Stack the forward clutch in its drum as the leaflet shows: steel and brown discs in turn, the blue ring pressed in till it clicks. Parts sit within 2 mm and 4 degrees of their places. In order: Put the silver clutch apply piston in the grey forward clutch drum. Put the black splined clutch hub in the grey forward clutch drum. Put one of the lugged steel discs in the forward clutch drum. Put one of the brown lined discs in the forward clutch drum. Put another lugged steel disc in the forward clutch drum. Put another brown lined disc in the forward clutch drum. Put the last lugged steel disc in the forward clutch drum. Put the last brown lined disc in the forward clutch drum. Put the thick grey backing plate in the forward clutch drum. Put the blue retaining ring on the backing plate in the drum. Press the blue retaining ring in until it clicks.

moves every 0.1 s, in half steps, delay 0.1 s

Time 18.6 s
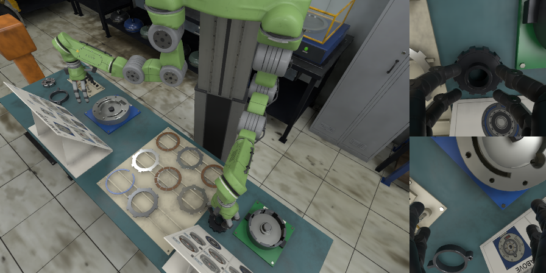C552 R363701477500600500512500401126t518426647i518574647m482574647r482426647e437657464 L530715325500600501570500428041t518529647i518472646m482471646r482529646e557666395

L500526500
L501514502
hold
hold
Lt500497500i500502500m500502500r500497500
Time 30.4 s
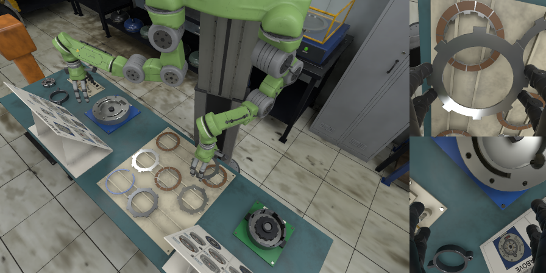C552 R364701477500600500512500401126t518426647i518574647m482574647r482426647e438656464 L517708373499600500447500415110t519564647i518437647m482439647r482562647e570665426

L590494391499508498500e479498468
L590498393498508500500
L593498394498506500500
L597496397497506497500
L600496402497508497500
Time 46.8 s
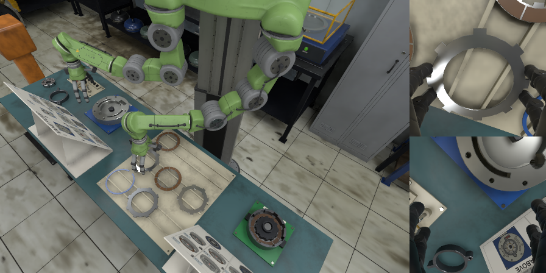C552 R364701477500600500513500401126t518426647i518574647m482574647r482426647e438656464 L448725392500600500472500404110t519564648i518438647m482438647r482563647e522671412

Li500515502
hold
L504498501
L509478498
L518452492
L548436473500504500500
L578434454500508500500
L599442443500510500500
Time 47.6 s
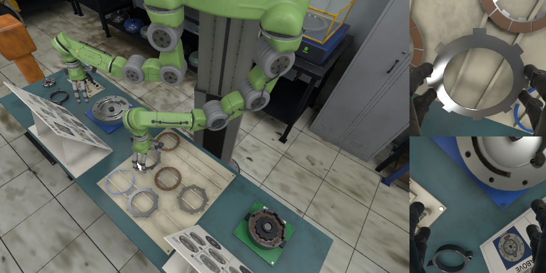C552 R363701477500600500513500401126t518426647i518574647m482574647r482426647e438656464 L452717389500600500471500404110t519563648i518438647m482438647r482563647e525670411

L607454439500510500500
L610470435500510498500
L612484434501510496500
L612494434499512496500
L612498434499512498500
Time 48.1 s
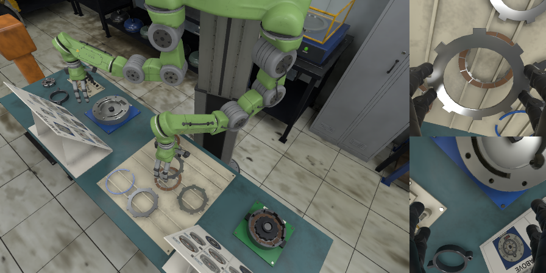C552 R364701477500600500513500401126t518426647i518574647m482574647r482426647e438656464 L480707372499600500463500407110t519563648i518438647m482438647r482563647e544668410

L614498432499510498500
L616498433499510498500
L616500433500510498500
L614500432500510498500
L614498432499512498500
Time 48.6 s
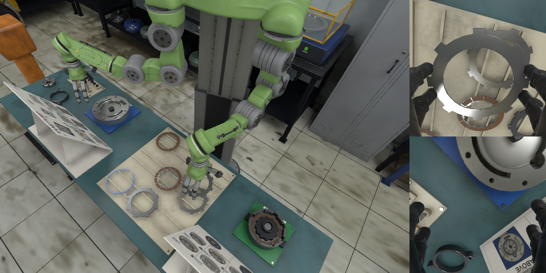C552 R364701477500600500513500401126t518426647i518574647m482574647r482426647e437656464 L510706354499600500453500412110t519563648i518438647m482438647r482563647e557667411

L616498433499512498500
L614498432499510498500
L616498433499510498500
L616498433499510498500
L616498433498510500500
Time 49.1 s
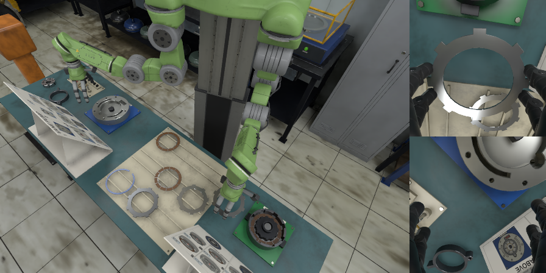C552 R363701477500600500513500401126t518426647i518574647m482574647r482426647e437656464 L540706336499600501445500417110t519563648i518438647m482438647r482563647e562664406

L614498434498512500500
L609498437497512497500
L590498449497508497500
L567498464498506500500
L538496481
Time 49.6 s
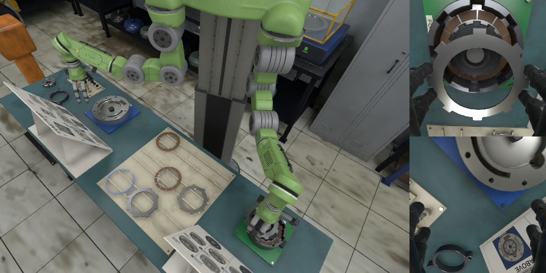C552 R364701477500600500513500401126t518426647i518574647m482574647r482426647e437656464 L568707319500600501437500422110t519563648i518438647m482438647r482563647e568660394

L514496495
Lt499493501
L501498502499500498500
hold
hold
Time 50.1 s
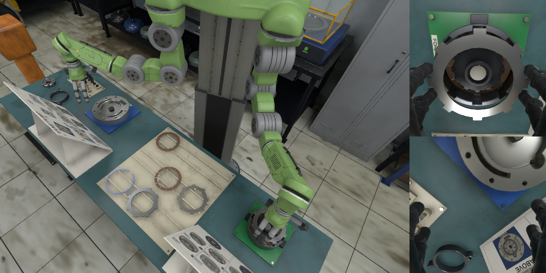C552 R364701477500600500513500401126t518426647i518574647m482574647r482426647e437656464 L572706316500600500436500423110t519564647i518438647m482438647r482563647e569660391

L502512500
L502526500
L504528501
L504520501t500494501i500510502m500511502r500488502
L501510502t500498501i500503501m500504501r500496501
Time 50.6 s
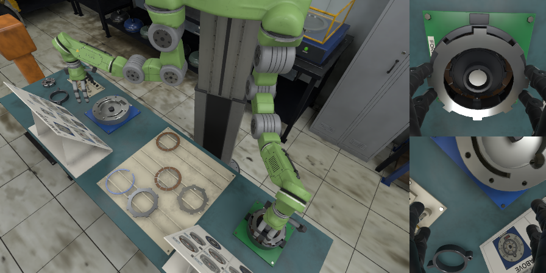C552 R364701477500600500513500401126t518426647i518574647m482574647r482426647e437656464 L572711316501600500436500423110t518564647i518438647m482438647r482563647e569662392

Lt500501500i500499500m500499500r500501500
Lt500501500i500499500m500499500
Lt500502500i500498500m500498500r500502500
Lt500503500i500498500m500498500r500502500
L502500500t500503500i500497500m500496500r500503500
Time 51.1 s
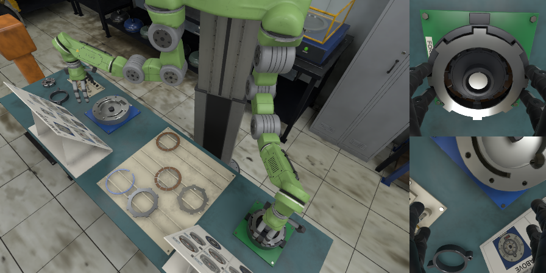C552 R364701477500600500513500401126t518426647i518574647m482574647r482426647e437656464 L572712316501600500436500423114t519566647i518436647m482436647r482565647e569663392

Li500497500m500496500
hold
hold
Lt500500499
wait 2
L489484510t500501500i500499500m500499500r500501500
L470470519
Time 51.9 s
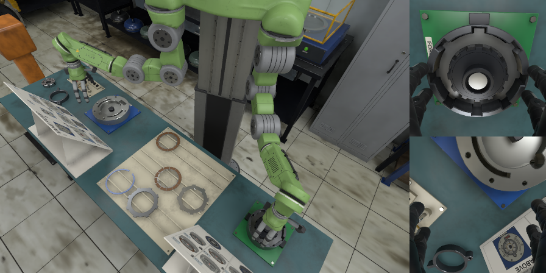C552 R364701477500600500513500401126t518426647i518574647m482574647r482426647e437656464 L572712316500600500436500423121t519569646i518432647m482431647r482568647e569663392

L435476535
L405490550500502500500
L392498559501504502500
L387500562501504502500
L388500560
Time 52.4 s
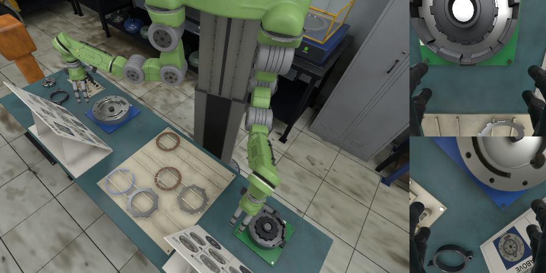C552 R363701477500600500513500401126t518426647i518574647m482574647r482426647e437656464 L550708328500600499434500425123t519570647i518431647m482430647r482569647e564663401

L389500560502502500500
L389500560
L389500560501502502500
L389502560501504502500
L389504560501504502500
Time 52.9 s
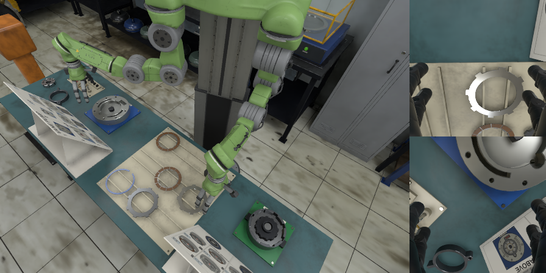C552 R363701477500600500513500401126t518426647i518574647m482574647r482426647e437656464 L519708344501600499433500426123t519570647i518431647m482430647r482569647e558665407

L388508560
L389512560501502502500
L392514559
L399516555501502502500
L419514543
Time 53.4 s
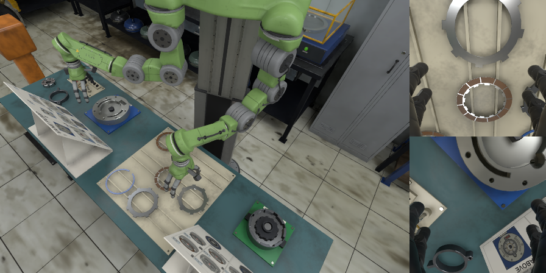C552 R363701477500600500513500401126t518426647i518574647m482574647r482426647e438656464 L489711360501600500431501427123t519570647i518431647m482430647r482569647e548667407

L444510531501502504500
L473504516
hold
hold
L504500501500500500500
